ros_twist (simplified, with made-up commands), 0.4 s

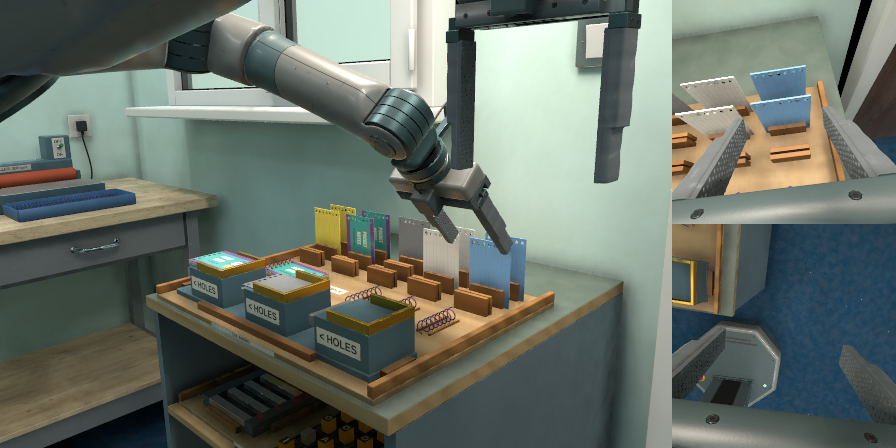R 529 -235 289, 0 0 -100, 0 -100 0, 128. L 798 -8 127, 70 0 -71, 0 -100 0, 86. Base. Camera 42 -500 360, 67 71 -23, 72 -69 -3

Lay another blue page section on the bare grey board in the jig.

right_twist: {linear: {x: 0.000, y: 0.000, z: 0.000}, angular: {x: 0.00, y: 0.00, z: 0.00}}
right_gripper: {position: 0.128}
left_twist: {linear: {x: 0.001, y: 0.000, z: 0.000}, angular: {x: 0.01, y: 0.00, z: 0.00}}
left_gripper: {position: 0.086}
cmd_vel: {linear: {x: 0.000, y: 0.000}, angular: {z: 0.000}}
